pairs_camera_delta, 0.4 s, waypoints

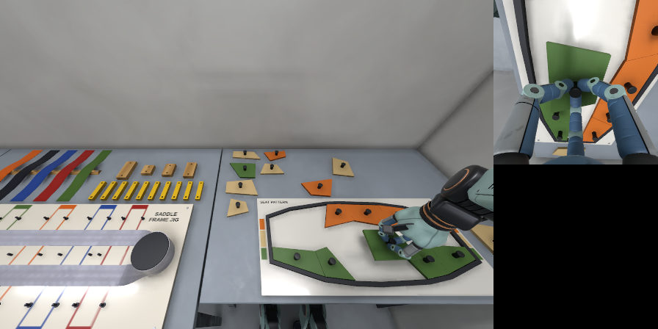R 412 220 469, 1 68 73, 39 -68 63, 9, tips 0 -12 146, 10 6 146, -11 6 146. Base. Head 0 46. Camera 562, 0 -70 -72

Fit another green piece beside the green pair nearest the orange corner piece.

position x=+14 y=+43 z=-11 rotation rx=-0.6 ry=-0.1 rz=+0.1 grip=-9 thumb thumb_x=+0 thumb_y=+9 thumb_z=-5 index index_x=-12 index_y=-7 index_z=-8 middle middle_x=+13 middle_y=-8 middle_z=-8 | base forward=+0 left=+0 turn_left=+0.0
